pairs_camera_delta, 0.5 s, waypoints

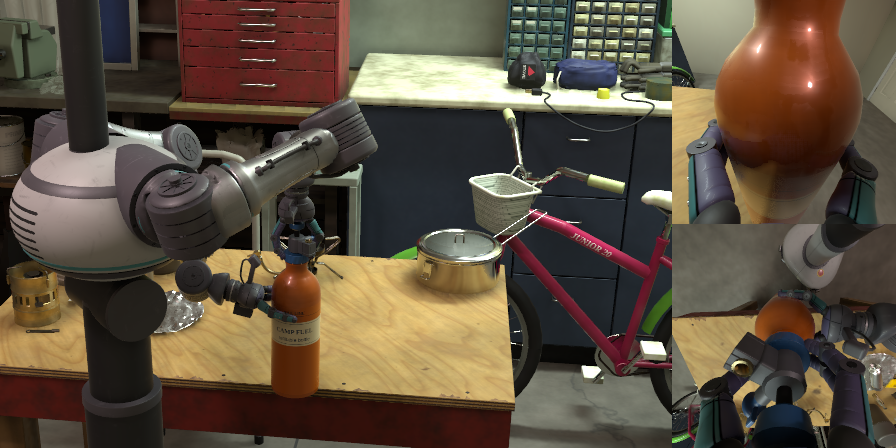R -63 46 1623, -1 93 36, -100 -4 6, 33, tips 0 -23 96, 8 21 96, -8 23 97. L -67 137 1661, 97 25 -4, -13 35 -93, 74, tips 0 43 96, 8 -42 97, -8 -42 97. Camera 892, 1 -93 -36

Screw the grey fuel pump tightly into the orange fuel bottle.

R: position x=+1 y=+0 z=+0 rotation rx=-0.7 ry=+52.3 rz=+19.6 grip=-15 thumb thumb_x=+0 thumb_y=+30 thumb_z=-14 index index_x=+0 index_y=-23 index_z=-9 middle middle_x=+0 middle_y=-26 middle_z=-10 | L: position x=+0 y=+0 z=+0 rotation rx=+0.1 ry=-0.2 rz=+0.1 grip=-14 thumb thumb_x=+0 thumb_y=-35 thumb_z=-3 index index_x=+0 index_y=+26 index_z=+0 middle middle_x=+0 middle_y=+27 middle_z=+0
